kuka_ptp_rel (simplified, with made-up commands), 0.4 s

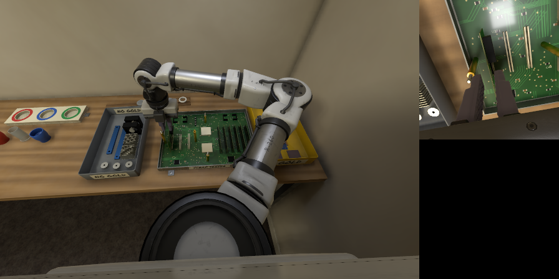R joints 39 95 -86 117 -84 91 77, 649 146 932, 0 0 -100, 2 -100 0, 16. Torso joints 630. Base. Head -2 54. Camera 243 -3 1411, 58 -2 -81, -4 -100 0

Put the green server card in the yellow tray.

PTP_REL {A1 0.09, A2 -0.47, A3 -0.70, A4 0.15, A5 -0.71, A6 -0.43, A7 -0.01}
